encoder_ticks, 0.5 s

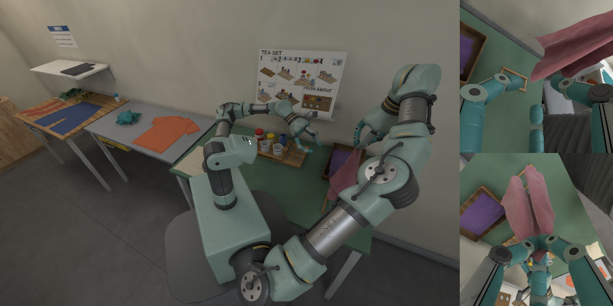R joints 125 -1 -98 40 -96 135 24, 516 36 404, -13 22 -97, -89 41 22, 0, tips 0 -4 148, 8 3 148, -5 8 148. L joints 102 71 -95 106 -57 57 -76, 501 226 256, 29 -82 -49, 0 -51 86, 41, tips 0 28 147, 24 -14 147, -25 -15 147. Torso joints 273. Base. Camera -11 -360 892, 15 74 -66, 95 -30 -13
3466,2033,939,2503,954,3589,2326,0,0,-4,148,8,3,148,-5,8,148,3212,2857,967,3253,1402,2694,1184,41,0,28,147,24,-14,147,-25,-15,147,273,0,0,2048

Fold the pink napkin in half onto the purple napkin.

3485,2017,867,2491,943,3655,2024,6,0,11,140,-11,-6,137,9,-5,136,3198,2811,957,3199,1449,2733,1292,41,0,29,147,25,-14,147,-25,-15,147,273,0,0,2048
